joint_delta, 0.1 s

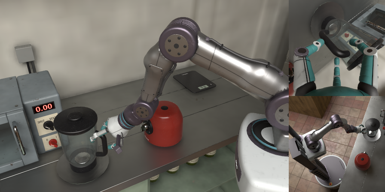R joints 1 58 108 -29 5, 570 -7 174, 68 -1 -73, 73 -10 68, 64, tips 0 -39 123, 34 19 123, -34 19 123. Torso joints 875. Camera 232 593 779, 25 -80 -54, -95 -30 0

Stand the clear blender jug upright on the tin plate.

R500494507498500499t500500500i500500500m499501500
